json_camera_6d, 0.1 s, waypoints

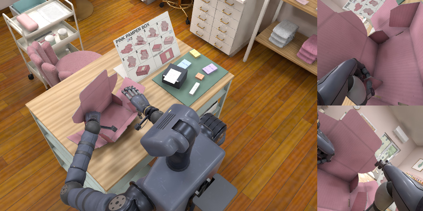R -143 -6 1554, -38 7 92, -53 -83 -16, 96, tips 15 -36 106, 21 130 107, 4 130 108, -13 131 105, -30 123 85. L -340 99 1586, -25 43 87, 0 90 -44, 0, tips 16 -38 105, 19 -52 109, 6 -45 62, -10 -43 56, -22 -42 51. Base. Camera 2233, 3 -59 -81
{"right": {"position": [-0.143, -0.006, 1.554], "rotation": [-0.760, 0.546, -0.353, -0.528, -0.835, -0.156], "gripper": 0.096, "thumb": [0.015, -0.036, 0.106], "index": [0.021, 0.130, 0.107], "middle": [0.004, 0.130, 0.108], "ring": [-0.013, 0.131, 0.105], "little": [-0.030, 0.123, 0.085]}, "left": {"position": [-0.340, 0.099, 1.586], "rotation": [0.969, 0.108, 0.224, 0.002, 0.896, -0.443], "gripper": 0.000, "thumb": [0.016, -0.038, 0.105], "index": [0.019, -0.052, 0.109], "middle": [0.006, -0.045, 0.062], "ring": [-0.010, -0.043, 0.056], "little": [-0.022, -0.042, 0.051]}, "base": [0.000, 0.000, 0.000]}

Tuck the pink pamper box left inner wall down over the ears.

{"right": {"position": [-0.144, 0.001, 1.565], "rotation": [-0.757, 0.549, -0.354, -0.523, -0.834, -0.175], "gripper": 0.096, "thumb": [0.015, -0.037, 0.106], "index": [0.021, 0.130, 0.107], "middle": [0.003, 0.131, 0.107], "ring": [-0.012, 0.131, 0.104], "little": [-0.031, 0.125, 0.083]}, "left": {"position": [-0.341, 0.110, 1.598], "rotation": [0.970, 0.120, 0.209, -0.010, 0.886, -0.464], "gripper": 0.000, "thumb": [0.021, -0.061, 0.090], "index": [0.025, -0.030, 0.089], "middle": [0.006, -0.045, 0.063], "ring": [-0.011, -0.043, 0.056], "little": [-0.021, -0.042, 0.051]}, "base": [0.000, 0.000, 0.000]}
